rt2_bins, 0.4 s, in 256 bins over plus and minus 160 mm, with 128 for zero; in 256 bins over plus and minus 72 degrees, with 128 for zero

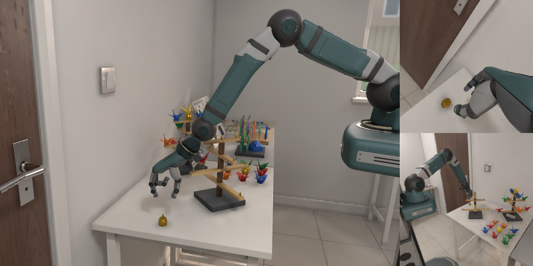R 617 288 102, -1 1 -100, 91 42 0, 25, tips 16 19 124, 15 74 125, 6 43 74. Base. Camera 108 1005 506, 47 -85 -23, -87 -49 3

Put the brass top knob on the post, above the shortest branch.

0 129 132 108 127 128 130 191 128 128 128 128 128 128 128 128 128 128 128 128
